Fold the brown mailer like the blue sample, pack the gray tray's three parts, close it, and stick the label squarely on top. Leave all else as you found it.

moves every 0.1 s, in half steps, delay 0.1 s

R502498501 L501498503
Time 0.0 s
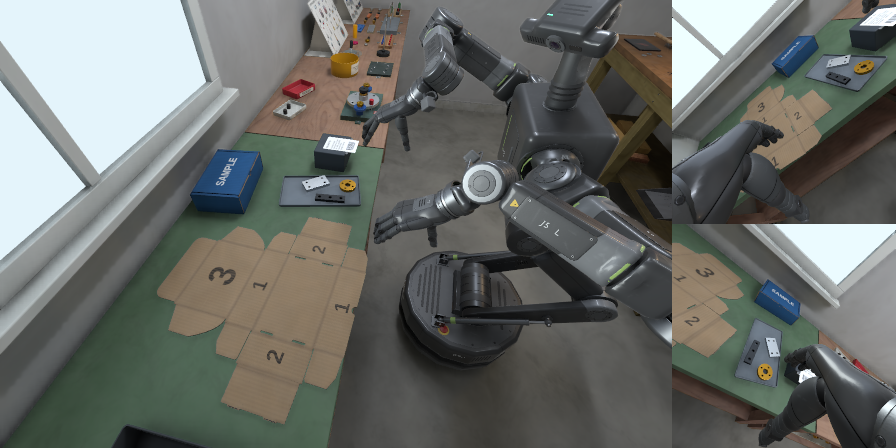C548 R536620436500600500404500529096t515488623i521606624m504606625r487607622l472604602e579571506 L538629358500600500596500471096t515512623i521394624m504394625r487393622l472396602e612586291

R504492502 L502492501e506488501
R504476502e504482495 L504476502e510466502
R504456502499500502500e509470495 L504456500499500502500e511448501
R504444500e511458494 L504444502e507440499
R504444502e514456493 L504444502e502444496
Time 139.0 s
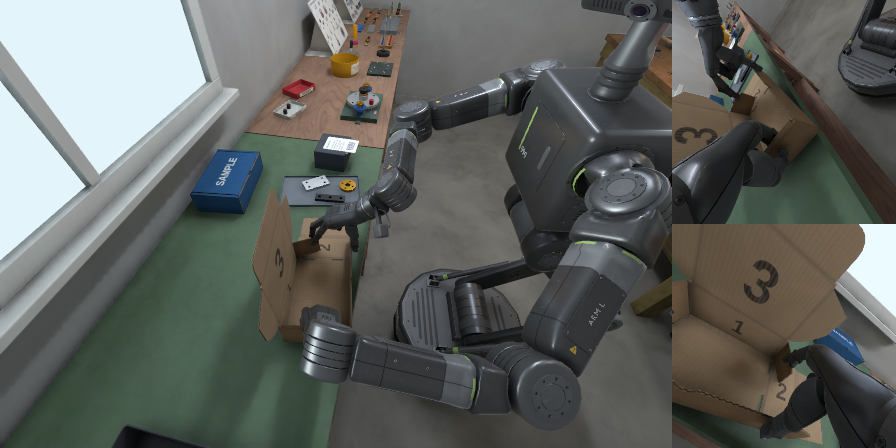C548 R499653373488599498402488518093t516495624i524603625m507603625r490541566l479540559e554610446 L490659312473596492486488402015t521438612i521402627m503415628r491458566l479461560e569623283

hold
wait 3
Rt500500501
hold
hold
Rt500501500
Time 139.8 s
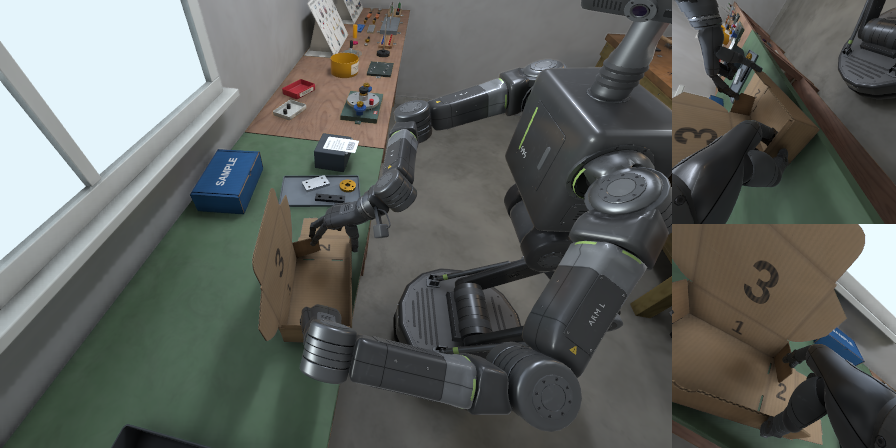C548 R499653373488599498402488518092t516496625i524603625m507603626r490541566l479540559e554610446 L490659312473596492486488402015t521438612i521402627m503415628r491458566l479461560e569623283

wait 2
Rt500501499 L501526503
L501526506
Rt501502499 L500526507
Rt500500499 L500526510
hold
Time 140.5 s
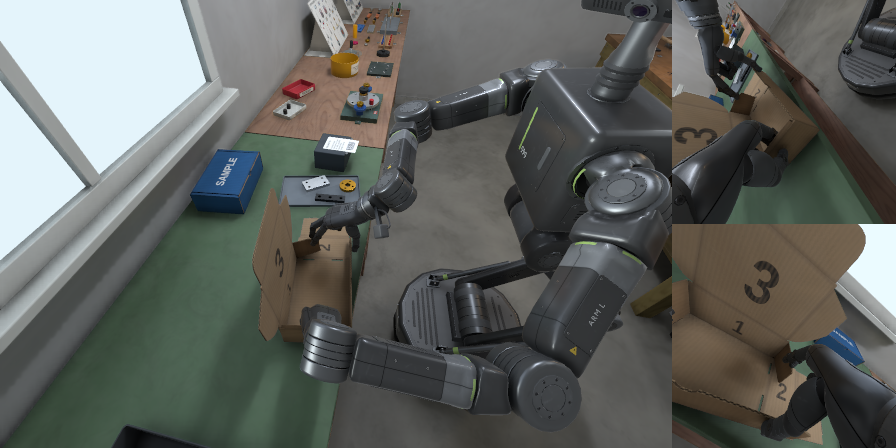C548 R499653373488599498402488517091t516497624i524603625m506603626r490541566l479540559e554610446 L490659312473596491486487402015t521438612i521402627m503415628r491458566l479461560e569623283

Rt500499501 L500526510
Rt499500502
Rt500500501 L500526510
hold
hold
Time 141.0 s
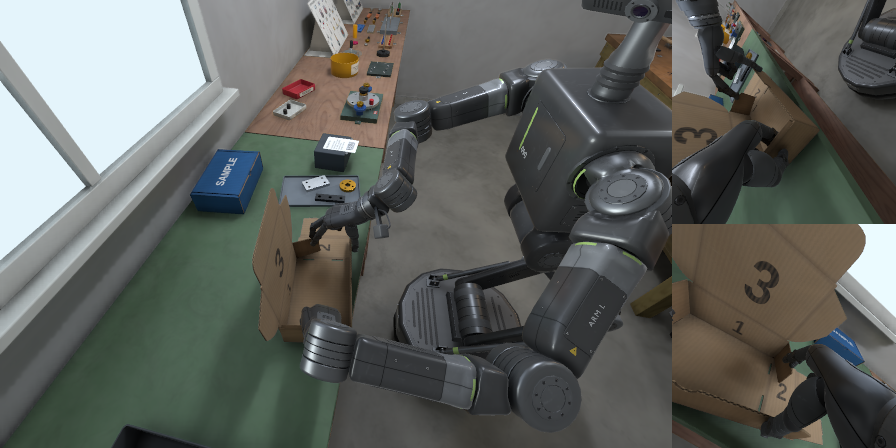C548 R499653373488599498402488517092t516496625i524603625m507603626r490541566l479540559e554610446 L490659312473596491487487402015t521438612i521402627m503415628r491458566l479461560e569623283

Lm500491500
Lm500486499
Lm500483499
hold
Lm500503500
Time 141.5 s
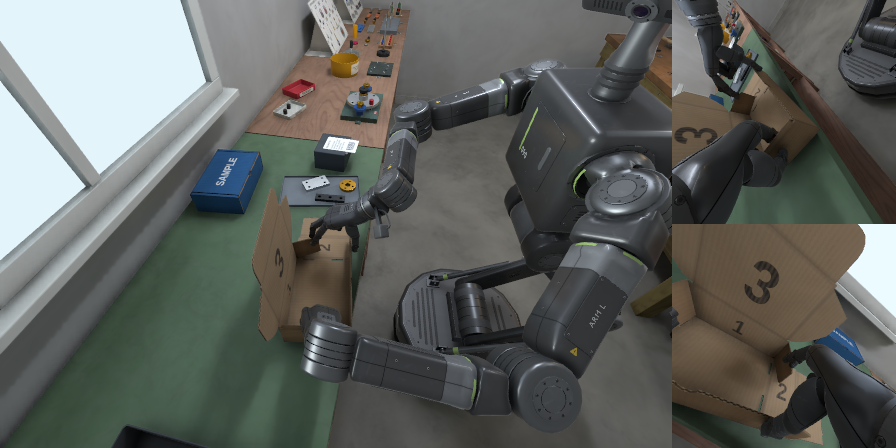C548 R499653373488599498402488517092t516496624i524603625m507603626r490541566l479540559e554610446 L490659312473596491487487402023t521438612i521401626m503399627r490458566l479461560e569623283

Lm500510501
hold
hold
Lm500507500
Lm500511500
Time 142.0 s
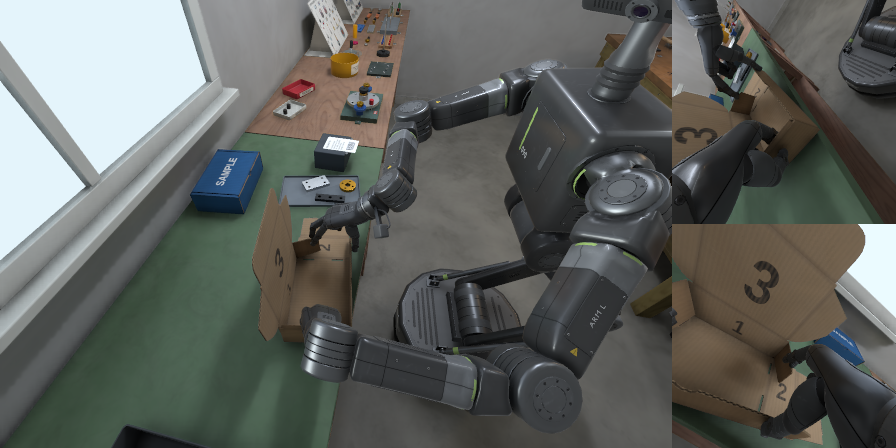C548 R499653373488599498402488517092t516496624i524603625m507603626r490541566l479540559e554610446 L490659312472596491487487402019t521438612i521401626m503406628r490458566l479461560e569623283

Lm500513499
Lm500513499
Lm500509499
Lm500505499
Lt501485488m500496500r500500501
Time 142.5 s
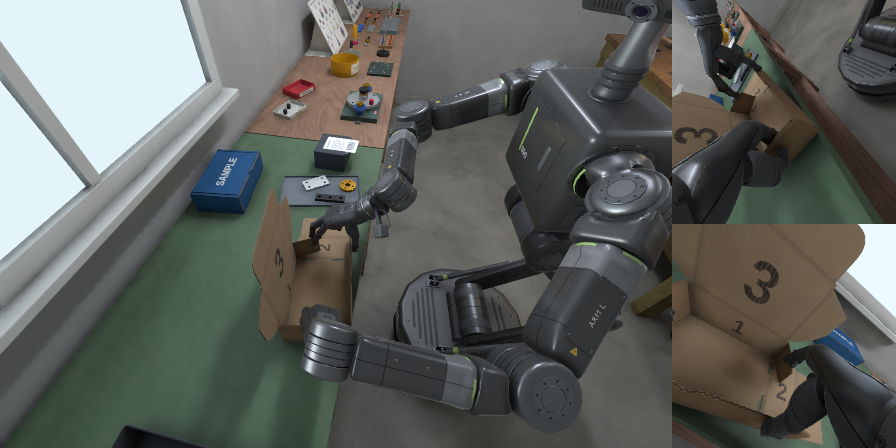C548 R499653373488599498402488518092t516496624i524603625m507603626r490541566l479540559e554610446 L490659312473596491487487402016t521438612i521402627m502413628r490458566l479461560e569623283

Lt498507505m500493500
Lt498510506m500491500
Lt497511506r500500501
Lm501500500
Rt500501500 Lt500498499m500504500
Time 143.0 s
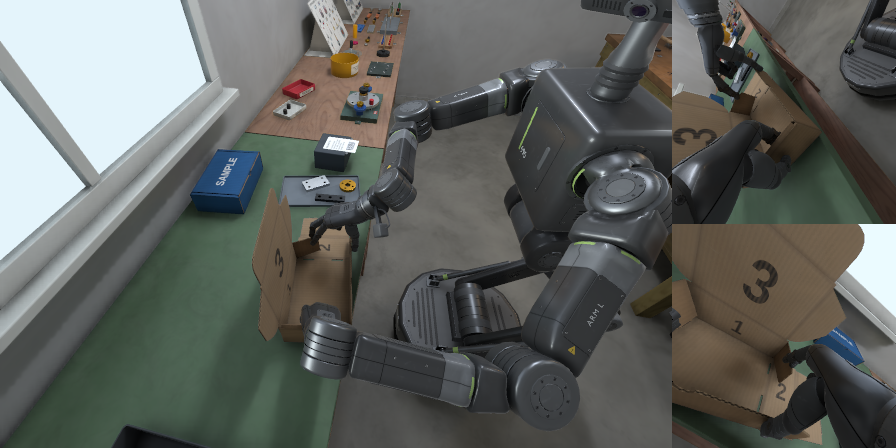C548 R499653374488599498402488518093t516495624i524603625m507603626r490541566l479540559e554610446 L490659313473596491488488402031t519448618i521401626m502403628r491459563l479461560e569623283

Rt500502500 Lt501493496m500505500
Rt500503500 Lt502493496m500506500
Lt502493496m500509500
Rt500503501 Lt502489493m500511500
Lt502488492m500510500
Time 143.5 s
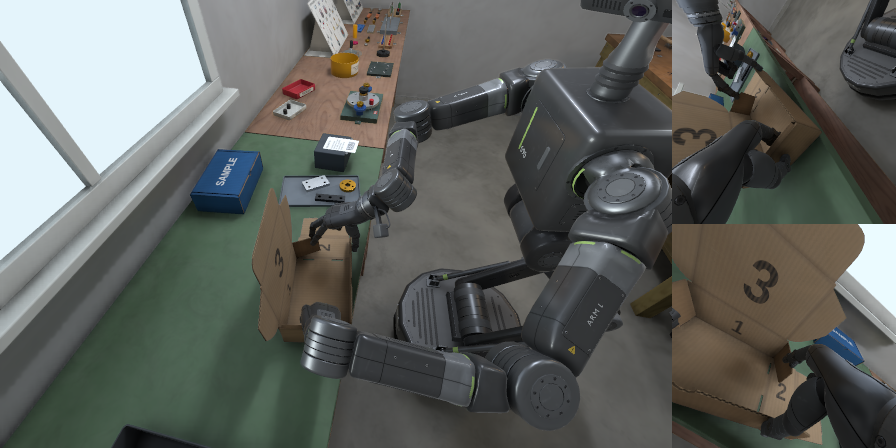C548 R499653373488599498402488518092t516496624i524603625m507604626r490541566l479540559e554610446 L490659313473596491488487402025t519445617i521402627m503410628r491458563l479461560e569623283

hold
Lt502487491m500502499
Rt501502500 Lm499496499
hold
Lt500495497i500496499m502515498
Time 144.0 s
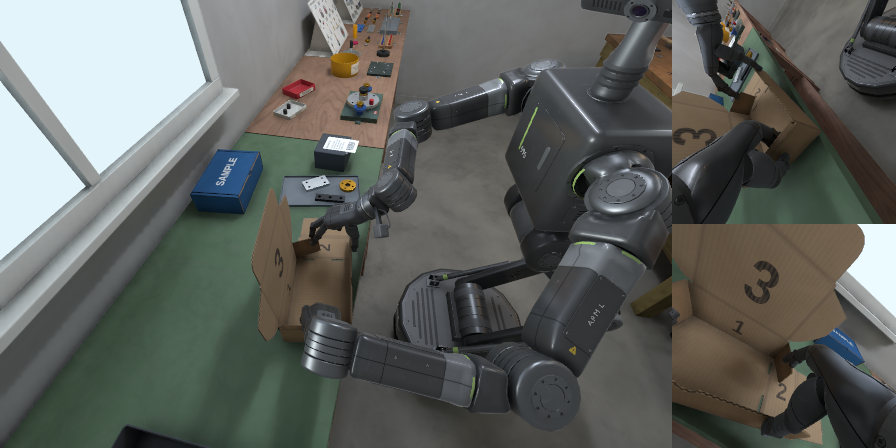C548 R499653373488599498402488517091t516497625i524603625m507604626r490541566l479540559e554610446 L490659313473596491488487402022t519444616i521402627m502412628r491458563l479461560e569623283

Lt501492494i501511502m502519498
Lt501490492i501519503
Lt501488491i500519502
Lt502486490i499513500
Lt502484488i499508499
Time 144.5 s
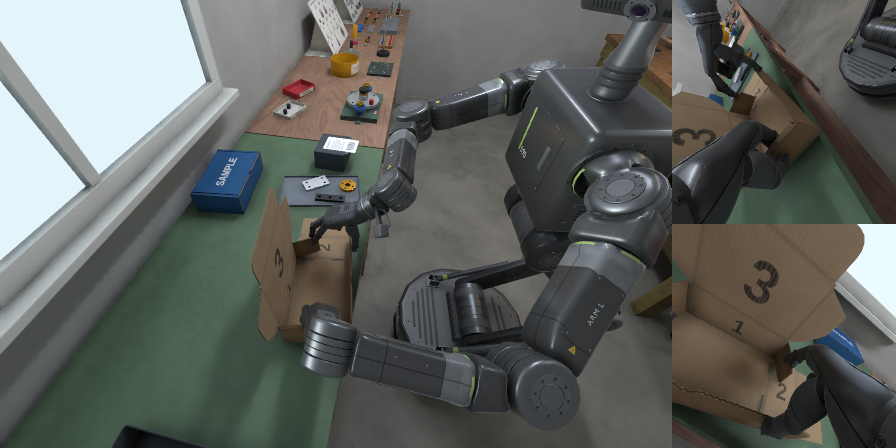C548 R499653373488599498402488517092t516497624i524603625m507604625r490541566l479540559e554610446 L490659313473596491487487402007t519444615i522420629m504424627r491458564l479461560e569623283

Lt502482487i500509499
Lt503480485i500512498
hold
Lt499496498i499512498
Lt500494497i499517497
Lt500491496i499518497
Lt501487493
L500522500t501484490
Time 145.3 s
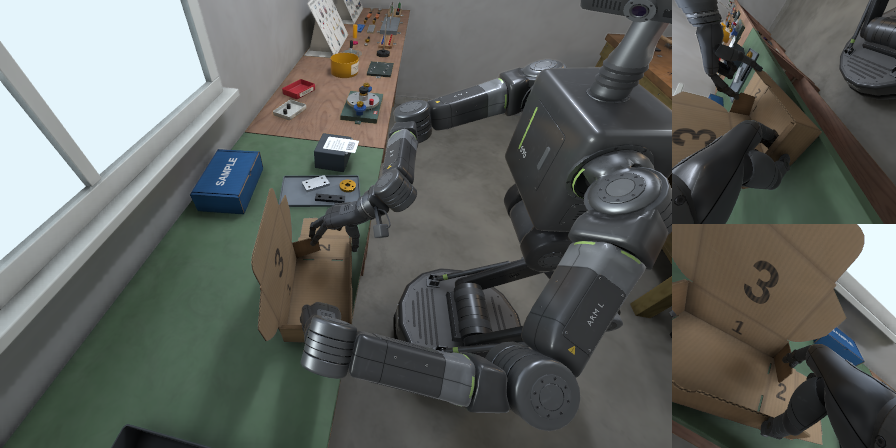C548 R499653373488599498402488517092t516497624i524603625m507604625r490541566l479540559e554610446 L490660313473596491488488402005t519445617i521425628m504425627r491458563l479461560e569623283

L500524500t502481487
L500528500
L501530503
L501532503
hold
Lt499495496
Lt500492494
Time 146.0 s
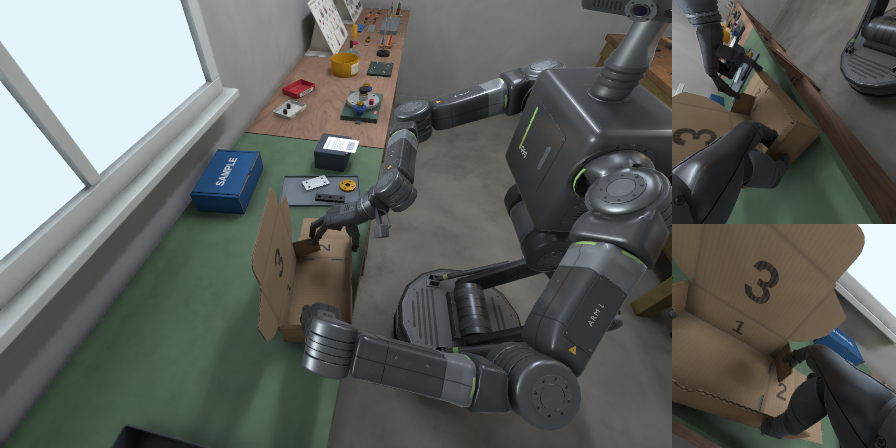C548 R499653373488599498402488517091t516497624i524603625m507604626r490541566l479540559e554610446 L490660313473596492488488402004t519444617i521424628m504425627r491458564l479461560e570623283

Lt500489491
Lt501484489
Lt502481486
Lt503477484i500506499m500497500
Lt503474482i500493500m500489500
Lt503473481i500490500m500487500
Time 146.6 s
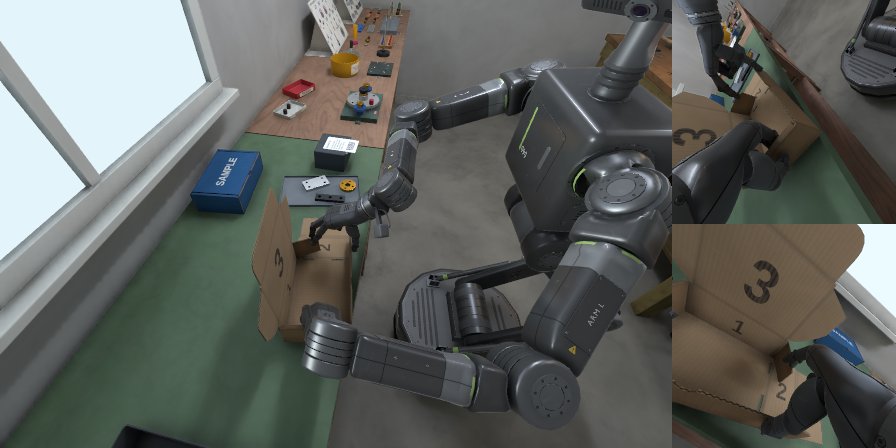C548 R499653373488599498402488517092t516497624i524603625m507604626r490541566l479540559e554610446 L490660314473596492488488401005t519445616i522425628m504425627r491458563l479461560e569623283

Lt504473480i500490500m500492500
Lt505473478i500496500m500501500
Rt500499500 Lt505474476i500503500m500505500
Rt500498500 Lt505476478i500507500m500505500
Rt500498500
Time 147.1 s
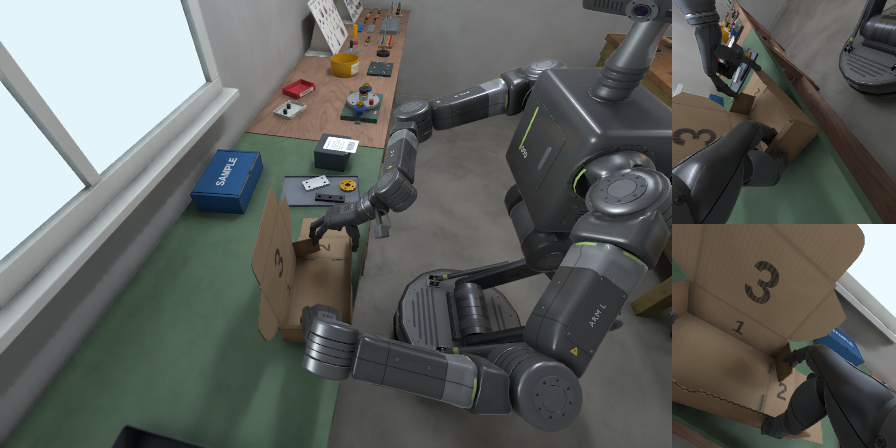C548 R499653373488599498402488517092t516497624i524603625m507604626r490541566l479540559e554610446 L490660313472596491487487402010t518441615i522415628m504417627r491456566l479461560e570623283

Lt499500499i500507500m500502500
Rt500501500 Lt499500498i500511500m500503500
Rt501502500 Lt500499496i499514499
Rt501504501 Lt501495494i499514499m500501500
Rt500505501 Lt501490492i499513498m500499500
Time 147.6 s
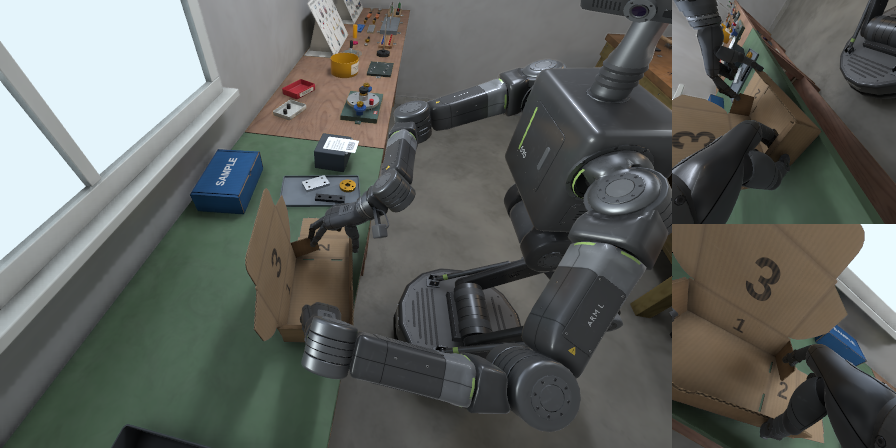C548 R499654374489599498402489517095t516495624i524603625m508606626r490541566l479540559e554610446 L490660314473596492487488402010t519446616i522421628m504421627r491458563l479461560e570623283

Rt500506501 Lt502485491
Rt500506501 Lt502480489i499506499
Rt500505500 Lt503477487i499505498
Rt500502500 Lt502477488i499505499
Rt501500500 Lt503476485i499507498
Rt501503501 Lt503475482i499512498
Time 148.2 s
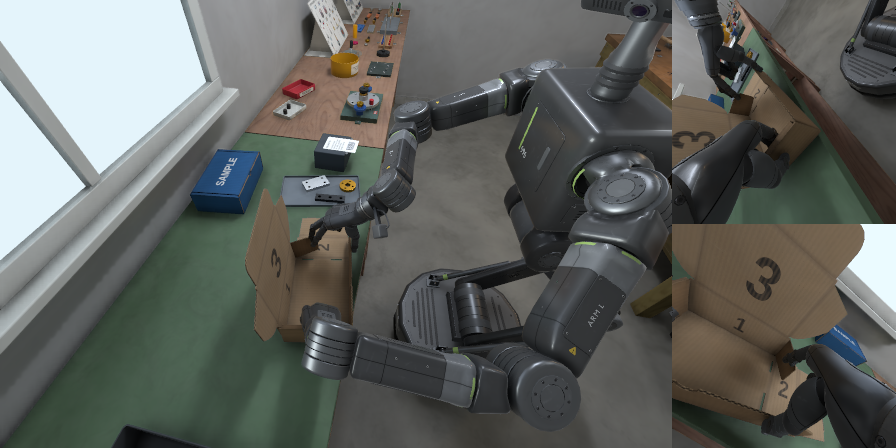C548 R499654373489599498402489517091t516498624i524603625m508606626r490541566l479540559e554610446 L490660313472596491488488402008t519443616i521420627m504420627r491457564l479461560e570623283

Rt502506501 Lt503478484
Rt502507501 Lt502482487
hold
Rt502505501
hold
Rt502504501
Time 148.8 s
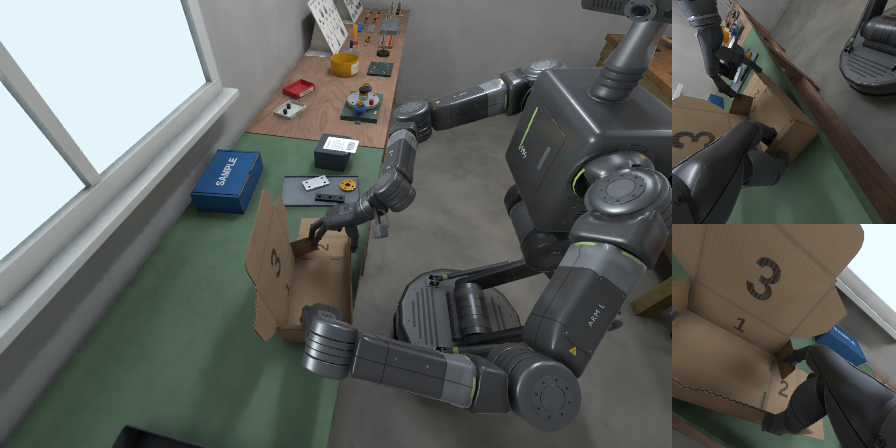C548 R499654373489599498402490517089t516500625i524603625m508606626r490541566l479540559e554610446 L490660313472596491487487402007t519442616i520420627m504420627r491457565l479461560e570623283

Rt502501500
Rt502497499
Rt500494499i500499500m498499500 Lt499499498i500511499r500501501
R500480500t498496499i500496500m498495499e494480501 Lt500500499i500505500r500500501
R504450501i500496500e488452504 Lt500499500i500499500
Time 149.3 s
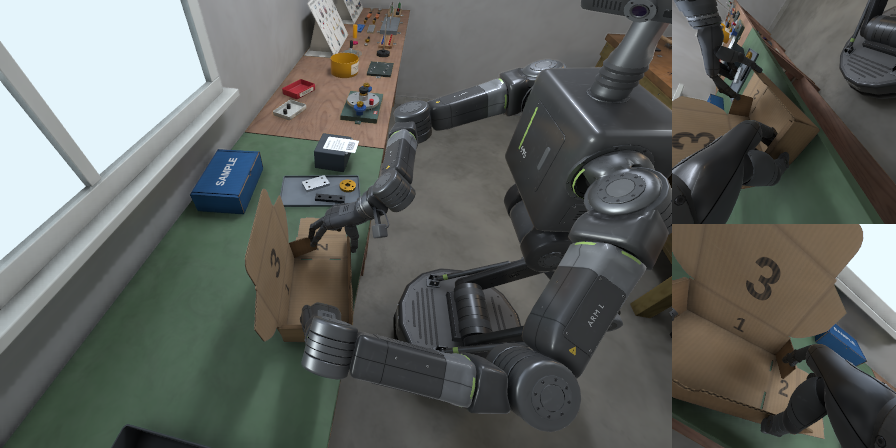C548 R499654373489599498402489517091t517498625i524602625m507606626r490541566l479540559e554610446 L490660313472596491487487402008t519443617i521420627m504420627r491457565l479461560e570623283

R500444500500496500500m500495500e487446505 Lt500499500i500497500m500499500r500499502
R493464495501490498500t500499500m500497500 Lt500499500i500497500m500497500
R482486490501482496500 Lt500500499i500497500m500496500
R471496485502474494500 Lt500502500i499496500m500495500
R466500482502468494500m500499500 Lt498525505i501489500m501492499r499501502
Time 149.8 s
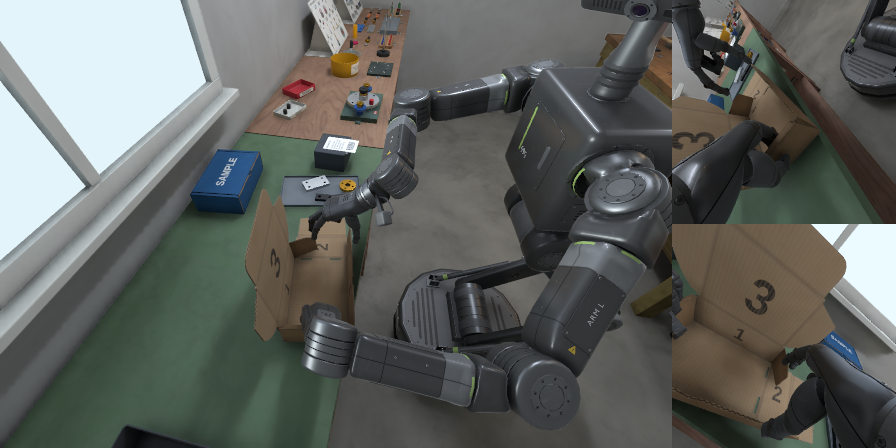C548 R498645372490599497401490511088t515495624i524598625m506599625r490541566l479540559e552601447 L490660314473596492488488402013t519445618i521418627m504417627r491456563l479461560e570623283

R466500479502464494500 Lt497546506i502483499m502489499r499502503
R470504480502464494500 Lt497547505i503483498m502486499r499502504
R475510480502466494500 Lt498529502i502489498m501491500r499502505
R484522481501468496500 Lm501497499
R492534483501468496500 Lt500503500i501500500m501502499r499501506
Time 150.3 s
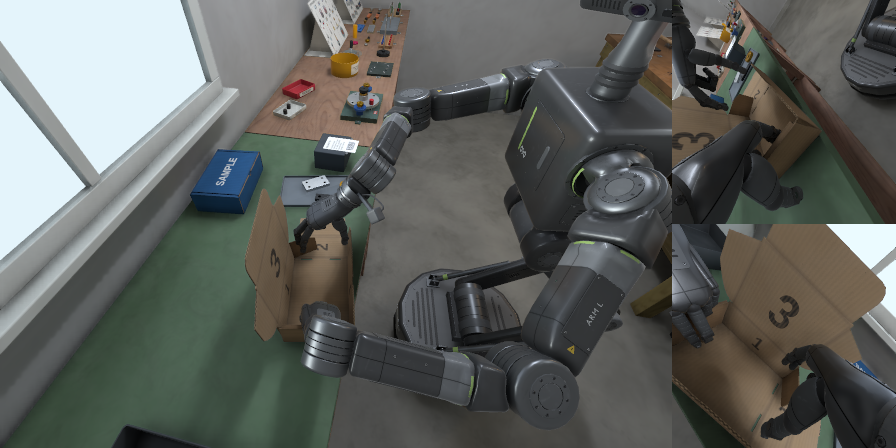C548 R491645367497600498402496481088t515495624i524598625m506599625r490541566l479540559e552600445 L490660314473596492488488402081t515495625i523396625m506401626r490458562l479461560e570623283

R500544483502468497500 L502524497i500502501m500504500r499501507
R502548482502470497500e504516491 L503518495i500503501m500504500r499501507
R509542487502478497500 L503512495i500504500m500505500r500501508
R516526494501488498500 L504508498i500501500
R524512497 L504506498496504495500i500503499
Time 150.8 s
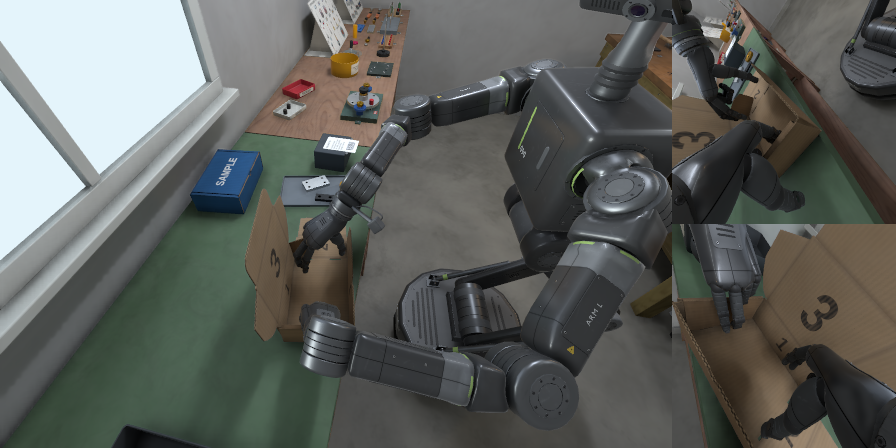C548 R492656363501600499410500456088t515495624i524598625m506599625r490541566l479540559e553604443 L490659314474596491488488402080t515498625i523400626m506406625r489461567l479461560e569623283

R527504496 L501508498496508495500i501499499r500500504
R531500490 L499508497497516498500i500503499
R538500483 L499510497497520498500i500504499
R543502476t504495500 L497510498497524498500i500505500r500500502
R544500474t505493499 L498510496497524498500i500505500r500499501
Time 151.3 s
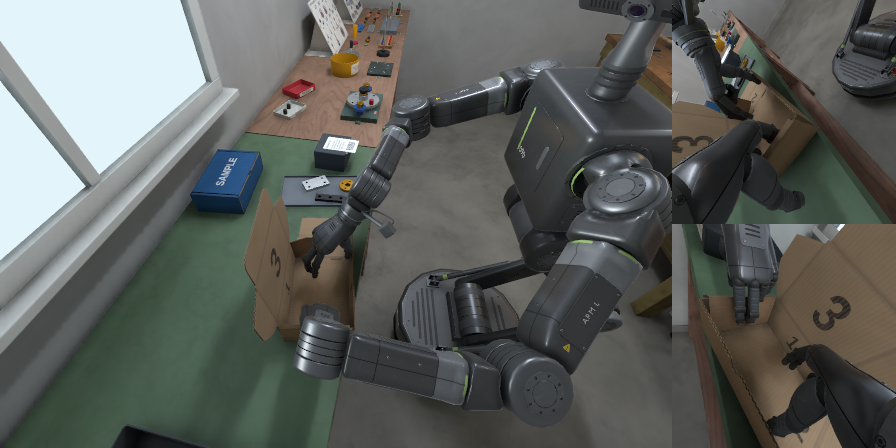C548 R498657361500600500411500455083t511501625i524598625m506599625r490541566l479540559e553606444 L489659313473596493478487403077t515498625i524404625m506408625r490462570l479461560e567622285

R541500475t507491499 L498510496497522498500i500505500
R536498476t507490498 L498510496497520498500i500505500r500499500
R527498482 L499510497497516498500r500499500
R519500486t505491498e500496490 L499510497497510498500i500504500r500499500
R512500493t505492499 Lr500498500
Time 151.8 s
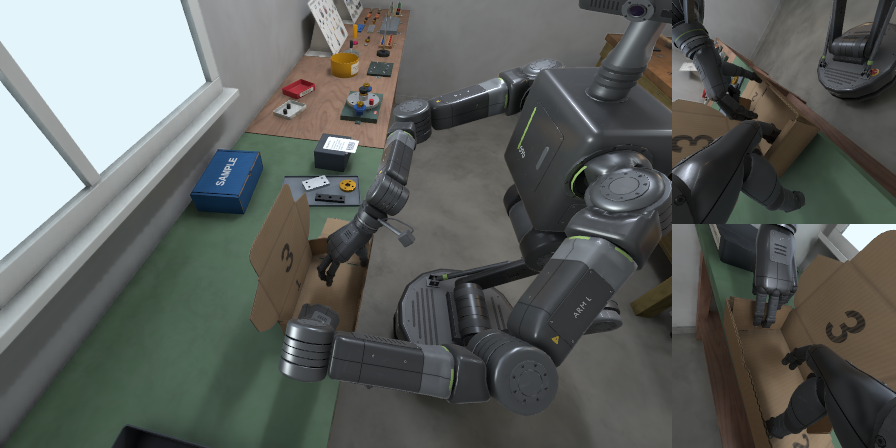C548 R506657355500600500411500455087t514497624i524598625m506599625r490541566l479540559e553607442 L488659312473596497461487409075t515498625i524408625m506408625r490461568l479461560e563620288

L501508498498502499500r500498499
hold
hold
R499498502 L502514501i499502501
R493498503t502496498 L501520503
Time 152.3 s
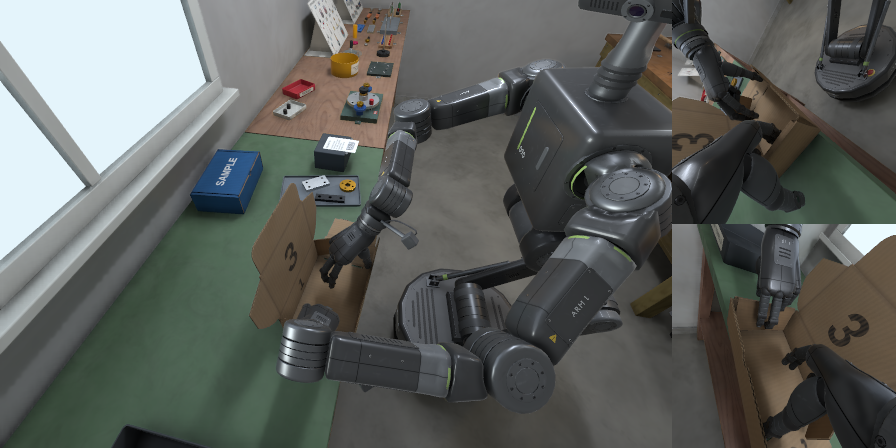C548 R507657354501600500411500455090t517494625i524598625m506599625r490541566l479540559e553606441 L488659312473596498459487410074t515498625i524409625m506408625r490459566l479461560e562620288

R493498503 L501526503
Rt500498499 L501530503i499501500
Rt498502500
Rt497503501 Li500499500
Rt498504501 Lr499500505
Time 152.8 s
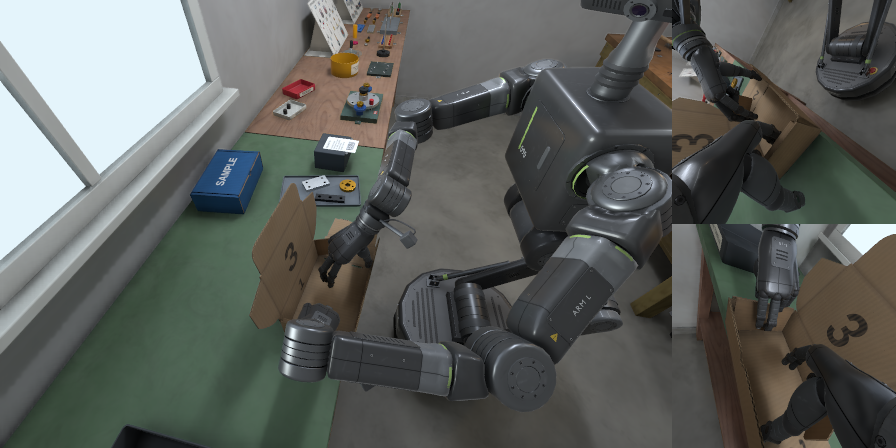C548 R506657354501600499411500455092t518491623i524598625m506599625r490541566l479540559e553606441 L488660313471596499459487410074t515498625i523410626m506408625r490459562l479461560e562620288

hold
Lr499500506
R498498503t499499500i500501500m500501500
R495470504t499494499i500507499m500507500 Li501499500
R492436504500502500500t500493499i500507499m500508500 Lr500499507
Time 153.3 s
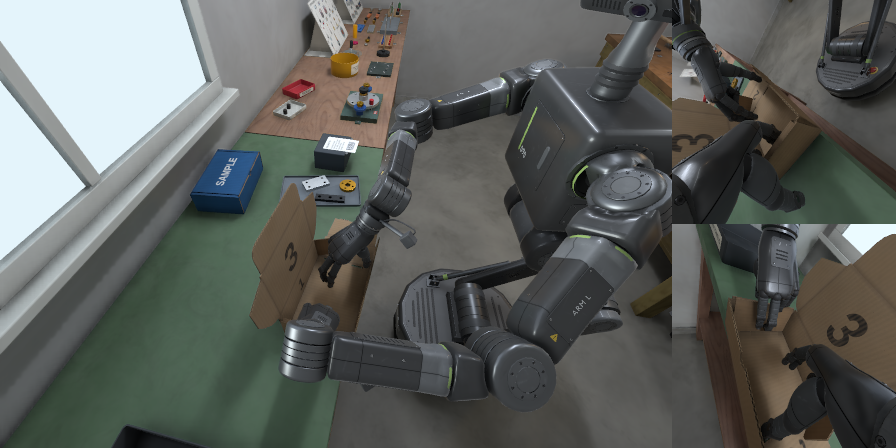C548 R506657354501600500411500455091t515494624i524599625m506599625r490541566l479540559e553606441 L488660313471596500459487410074t515498625i523409626m506408625r489460563l479461560e562620288

R494436505499510502500
R500462510495518504500 Li500500499r500499507
R507484515492526504500 Lr500499508
R509492518489530505500 L500528500
R512496521489534505500e500504514 Lr500499508
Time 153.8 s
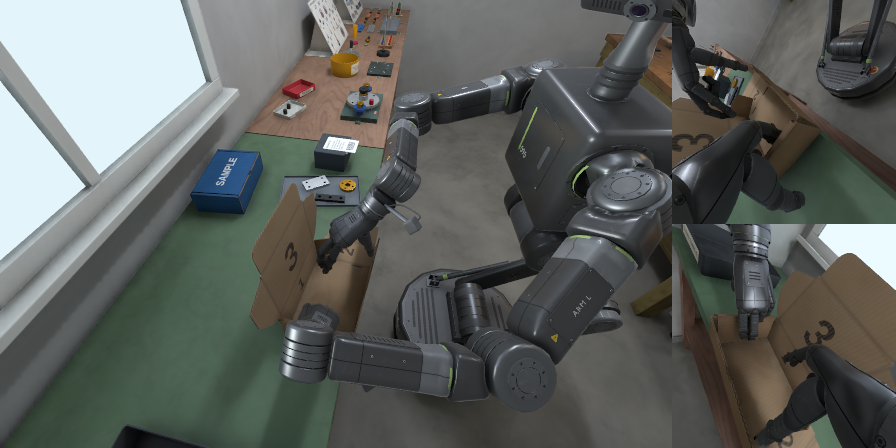C548 R507646357497600495405495471096t515488623i524606624m506606625r490541566l479540559e552603444 L488660313471596500459487410075t515498625i524408625m506408625r490460564l479461560e562620288

R514496519491534506500 Li500500501r500499508
R516496519491536506500 Lr500498508
R516496519491536506500 Lr500498508
R518498520490536508500 Li500501500
R518500520490534508500
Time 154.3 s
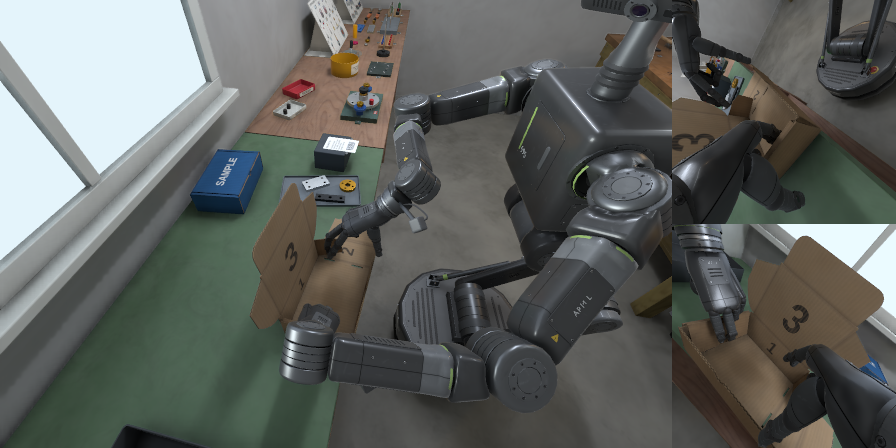C548 R511644361489599489401489499096t515488623i524606624m506606625r490541566l479540559e552605445 L488660313471596500459487409075t515498625i524407626m506408625r491461566l479461560e563620288

R515510520492532509500
R514516519492530512500 Lr499498507
R511528520493528517500e506522495
R511536520494526520500
R506528516497518515500
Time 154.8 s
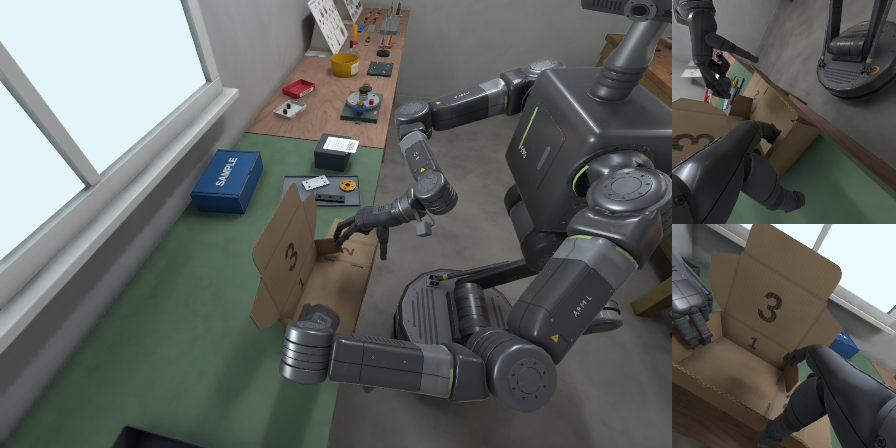C548 R515649366472595486407477529096t515488623i524606624m506606625r490541566l479540559e554611445 L488660313471596500459488409075t515498625i524408625m506408625r490461566l479461560e562620288

R503514507
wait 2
Lr499497506
Ri500501500
Rt500495498i499507497m500503499r500500503l500499501
Rt499487494i499515492m499511494r499504523l501499512
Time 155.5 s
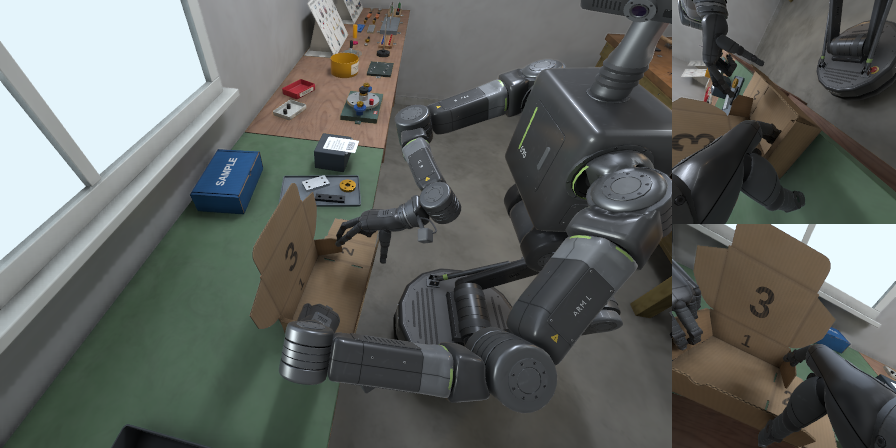C548 R515651367469594487409474532096t516487623i524606624m506607625r490541566l478539559e555613444 L488660313471596500459488409075t515498625i524408625m506408625r490460566l479461560e562620288

Rt498481488i498520487m499514490r496534546l498513536 Li500501500r500498507
Rt498483487i498518486m498519486r496577538l493553542
Rt498489489i499512489m499514489r497578515l489580514
Rt499495495i500505494r502547495l491567488
Rt501498498r502520491l498533479 Li500502500r500499506
